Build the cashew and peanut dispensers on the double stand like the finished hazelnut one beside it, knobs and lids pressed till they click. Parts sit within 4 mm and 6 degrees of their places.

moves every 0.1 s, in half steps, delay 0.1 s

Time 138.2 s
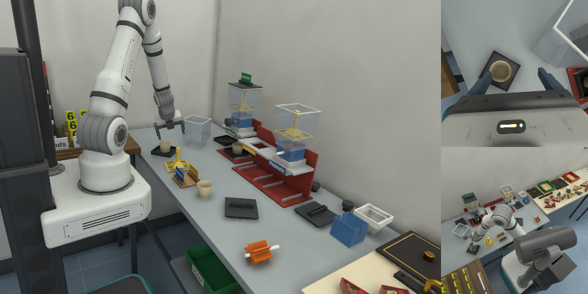C521 R455622581504587548592478532106e439490509

R517508493517454519500
R517506491516450524500
R517504491513446526500
R516504489509442527500
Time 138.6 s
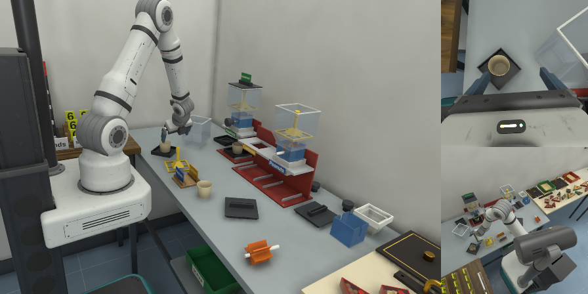C521 R459623580473579555579486560110e452494509

R518504487504438526500
R520504486501436520500
R516510487496442515500
R511516490491452510500
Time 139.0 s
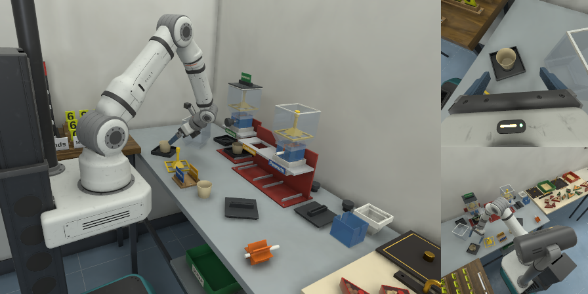C521 R463624578438570536546495589110e467504514

R501518496493466505500
R492518499496484503500
R488514502
hold
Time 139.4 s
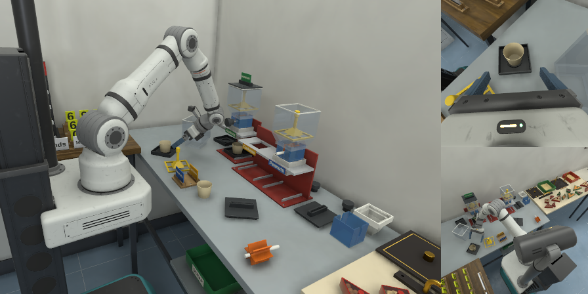C521 R462628577429568519527500596110e472513521

R498500500
hold
hold
R492508501
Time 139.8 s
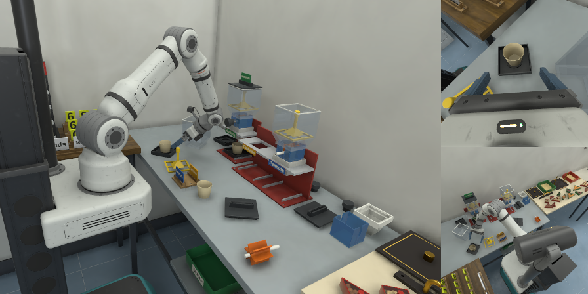C521 R462628577430568520527500596110e472513521

R483516505
R469528507
R463536508
R465538508
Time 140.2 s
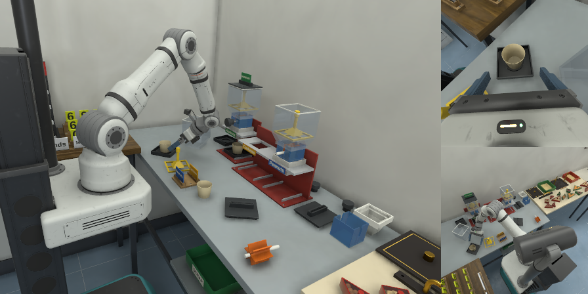C521 R457633578430568520527500596110e471515523

R471532509
R479522506
R488514502
R496506501
